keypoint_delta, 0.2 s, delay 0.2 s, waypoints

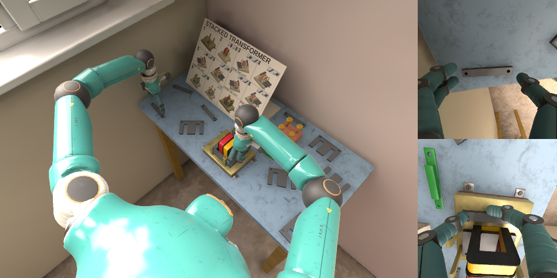R 74 864 478, -1 100 -1, -61 -2 -79, 53, tips 0 -39 145, 12 6 140, -12 57 146. L -271 862 751, -1 100 1, 48 1 -88, 90, tips 0 54 146, 12 -53 147, -12 -53 147. Base. Camera 916, -5 84 54, 100 6 0

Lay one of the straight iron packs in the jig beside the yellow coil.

R498501500493499487508500513t500529492i500500500m500458496 L500500499502501497497500505t500501500i500500500m500499500 B500500500
